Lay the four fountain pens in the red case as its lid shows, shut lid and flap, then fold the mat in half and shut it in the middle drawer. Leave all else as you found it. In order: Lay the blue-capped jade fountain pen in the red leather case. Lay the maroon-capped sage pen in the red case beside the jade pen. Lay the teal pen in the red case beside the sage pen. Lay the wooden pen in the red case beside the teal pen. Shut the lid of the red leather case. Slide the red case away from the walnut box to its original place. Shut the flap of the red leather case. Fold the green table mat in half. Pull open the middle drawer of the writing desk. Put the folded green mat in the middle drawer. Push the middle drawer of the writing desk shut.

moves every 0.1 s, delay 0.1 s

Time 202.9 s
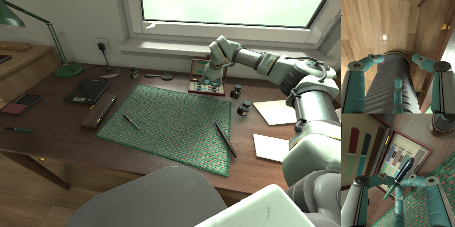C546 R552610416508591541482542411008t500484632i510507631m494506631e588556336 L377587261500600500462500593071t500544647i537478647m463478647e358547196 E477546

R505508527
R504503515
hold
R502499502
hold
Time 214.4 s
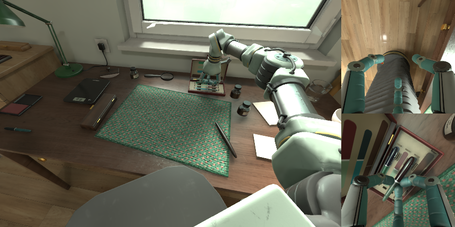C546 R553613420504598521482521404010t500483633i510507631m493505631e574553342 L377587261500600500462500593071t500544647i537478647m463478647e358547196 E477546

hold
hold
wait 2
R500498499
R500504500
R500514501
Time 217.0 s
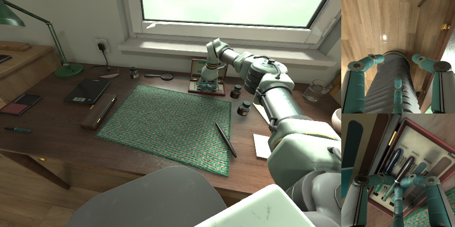C546 R553622423504598521483522404010t500483633i510507631m493505631e571558343 L377587261500600500462500593071t500544647i537478647m463478647e358547196 E477546

Rt500499500i505502501m492503501
Rt500498500i506503502m491504502
Ri506502502m492504502
Ri503501501m496502501
hold
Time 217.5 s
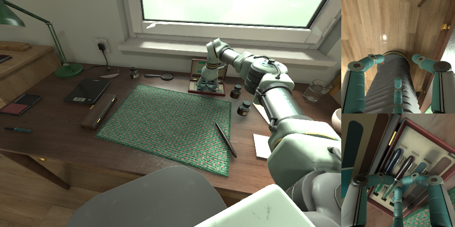C546 R553622423504598521483522404022t500481633i516509633m484510633e571558343 L377587261500600500462500593071t500544647i537478647m463478647e358547196 E477546

hold
R500493497
R500481494
R498468485
R496459470
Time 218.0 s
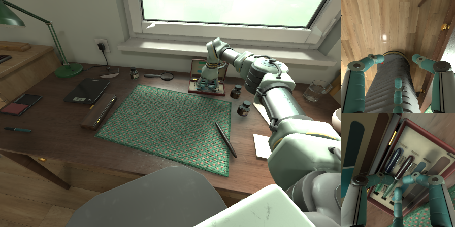C546 R552619422504598521483522404023t500481633i517509633m483510633e573556342 L377587261500600500462500593071t500544647i537478647m463478647e358547196 E477546

R493456454
R491456441
R484459433499496500500
R475463431498490498500
R463470435497480496500
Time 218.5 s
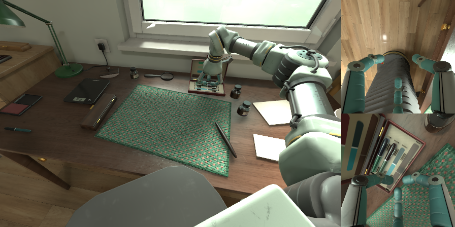C546 R548603404504597522485522404023t500481633i517509633m483510633e591546335 L377587261500600500462500593071t500544647i537478647m463478647e358547196 E477546

R450477443496470494500
R440484452495461493500
R433488459495455492500
R430491463494452492500
R429492465495451492500
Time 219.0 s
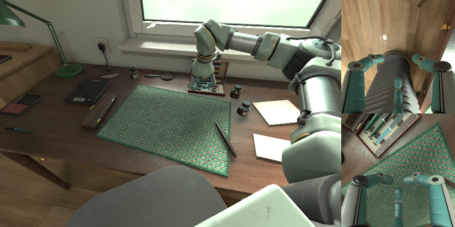C546 R527596383503598519529517406023t500481633i517509633m483510633e584540337 L377587261500600500462500593071t500544647i537478647m463478647e358547197 E477546

R429493466495451492500
R429493467495451493500
R430493467495451493500
R430493467495451494500
R430493467496451495500
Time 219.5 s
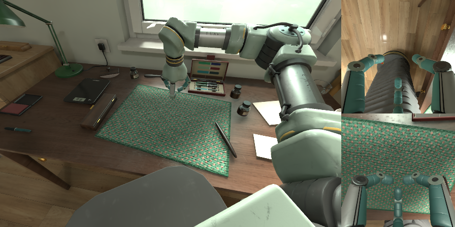C546 R499593371503599514583505444023t500481633i517509633m483510633e563534343 L377587261500600500462500593071t500544647i537478647m463478647e358547196 E477546

R430493467496451495500
R430494467495451496500
R430493467495451496500
R431493467495451497500
R431493467496451497500
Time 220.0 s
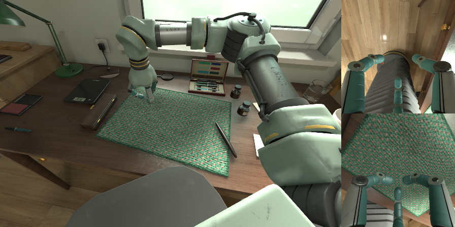C546 R471591358502600509600497507023t500481633i517509633m483510633e537529342 L377587261500600500462500593071t500544647i537478647m463478647e358547196 E477546

R431493467496450498500
R430493467497450498500
R430493467496450499500
R430493467497450499500
R431493467496451499500
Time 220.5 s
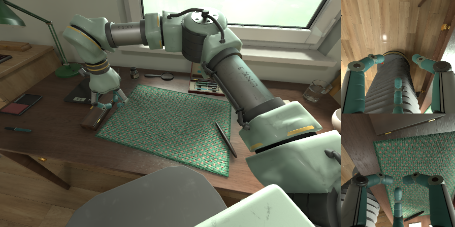C546 R444589346501600504573496568023t500481633i517509633m483510633e510527334 L377587261500600500462500593071t500544647i537478647m463478647e358547197 E477546

R432493467497451500500
R438494470497455500500
R449495475498463501500
R465496482498474501500
R482497490499485501500
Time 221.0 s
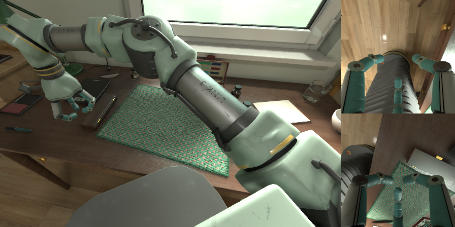C546 R419587335501600501522499597023t500481633i517509633m483510633e486529317 L378587261500600500462500593071t500544647i537478647m463478647e359547197 E477546

hold
hold
hold
hold
hold
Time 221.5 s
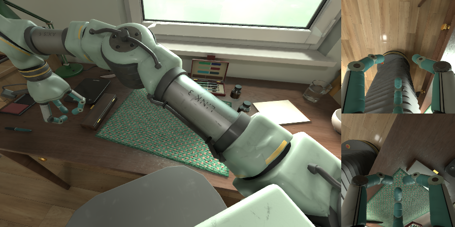C546 R415587333500600500513500599023t500481633i517509633m483510633e484529315 L378587261500600500462500593071t500544647i537478647m463478647e358547197 E477546

hold
hold
R504499499
hold
hold
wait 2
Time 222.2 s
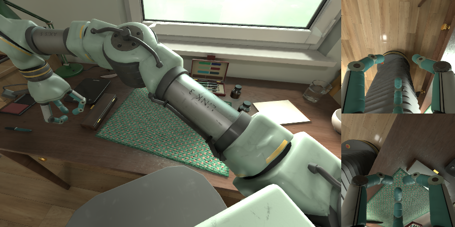C546 R416587333500600500513500599023t500481633i517509633m483510633e484529316 L378587261500600500462500593071t500544647i537478647m463478647e358547197 E477546

B501502500
B506509500
B512519500
B518529500
B524538500
B529545501
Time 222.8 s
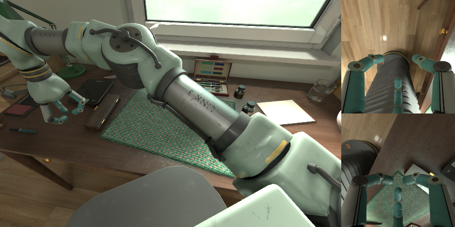C546 R415587333500600500513500599023t500481633i517509633m483510633e480530316 L377587261500600500462500593071t500544647i537478647m463478647e355547197 E477546

B533551501
B535556501
B537559500
B538559500
B537557501
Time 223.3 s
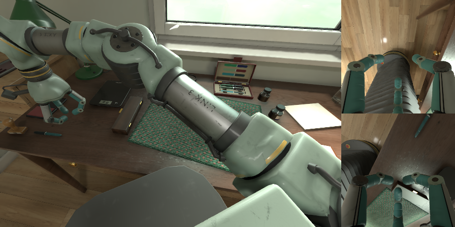C546 R415587333500600500513500599023t500481633i517509633m483510633e481529316 L377587261500600500462500593071t500544647i537478647m463478647e355547198 E477546

B535555501
B532550500
B528544500
B523536501
B517527501
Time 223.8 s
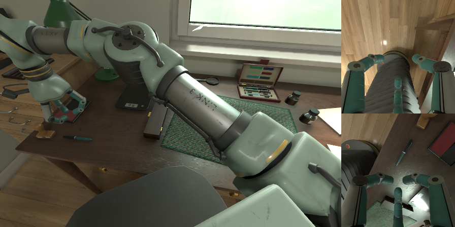C546 R416587333500600500513500599023t500481633i517509633m483510633e484529316 L378587261500600500462500593071t500544647i537478647m463478647e358547197 E477546

B511517500
B505507500
hold
hold
hold
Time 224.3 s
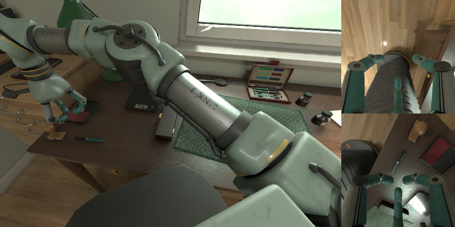C546 R416586333500600500513500599023t500481633i517509633m483510633e485529316 L378586261500600500462500593071t500544647i537478647m463478647e359547197 E477546

hold
hold
hold
hold
hold
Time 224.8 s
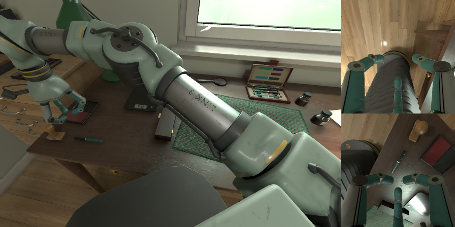C546 R416587333500600500513500599023t500481633i517509633m483510633e485529316 L378587261500600500462500593071t500544647i537478647m463478647e359547197 E477546

R502514497t500492500i507504500m494504500
R502531495
R503554492
R503566491
R503563491
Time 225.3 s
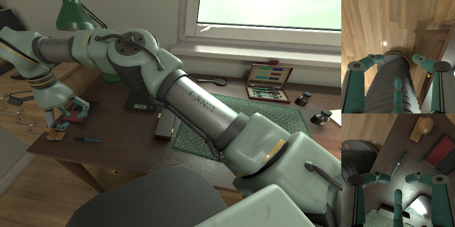C546 R416597332500600500513500599037t500473633i523513633m478513633e485536319 L378587261500600500462500593071t500544647i537478647m463478647e358547197 E477546

R503550493
R503531495
R503517497
R502507498m499500499
R502502499500499501500
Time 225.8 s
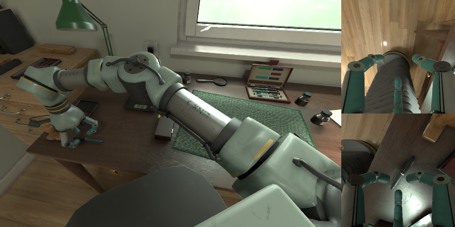C546 R416614330500600500513500599038t500472633i524513633m477514633e486545321 L378587261500600500462500593071t500544647i537478647m463478647e358547197 E477546

hold
hold
hold
hold
R502509506t500505500i495498500m504498500
R503520512
